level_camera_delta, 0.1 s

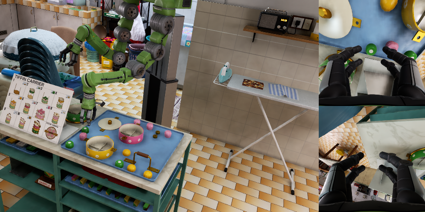R -569 686 1843, -47 85 -23, 82 33 -47, 35, tips 18 -26 147, 18 25 146, -18 25 146, -18 -26 146. L -314 850 1390, -5 100 2, -14 1 -99, 48, tips 19 32 146, 18 -32 147, -18 -32 147, -18 32 147. Base. Camera 1761, 5 46 89, 99 -11 0

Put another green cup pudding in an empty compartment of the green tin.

R500500500500500500501t500500500i500500500m500500500r500500500 L499515501499500501501t500499500i500499500m500500500r500500500 B500500500
